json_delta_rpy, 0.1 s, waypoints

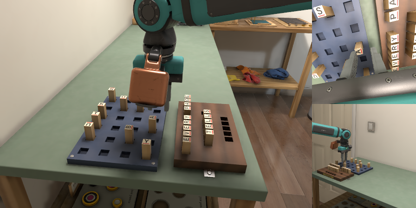R 730 356 77, 0 -1 -100, -65 -76 1, 30. Camera 299 656 371, 72 -49 -49, -56 -83 1

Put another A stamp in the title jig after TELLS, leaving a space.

{"arm": {"position": {"x": 4.6, "y": 14.8, "z": -40.3}, "rotation": {"roll": 0.2, "pitch": 0.0, "yaw": -0.5}}}
